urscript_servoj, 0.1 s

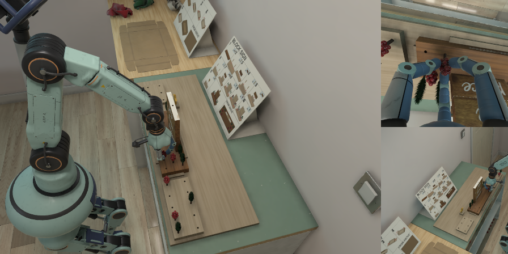R joints 4 0 128 3 36 -75, 351 -17 90, 10 1 -99, 35 94 5, 17, tips 0 -15 145, 15 8 145, -15 8 146. Torso joints 227. Base. Camera 257 -720 1033, 18 64 -74, 97 -25 2
servoj([0.0622, 0.0030, 2.2351, 0.0523, 0.6333, -1.3165])
rq_move(225)
set_thumb([0.000, -0.015, 0.145])
set_index([0.015, 0.008, 0.145])
set_middle([-0.015, 0.008, 0.146])
set_torso([0.227])
set_base([0.000, 0.000, 0.0000])

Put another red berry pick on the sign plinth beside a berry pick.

servoj([0.0621, 0.0061, 2.2369, 0.0521, 0.6277, -1.3169])
rq_move(249)
set_thumb([0.000, -0.013, 0.144])
set_index([0.012, 0.007, 0.144])
set_middle([-0.012, 0.006, 0.144])
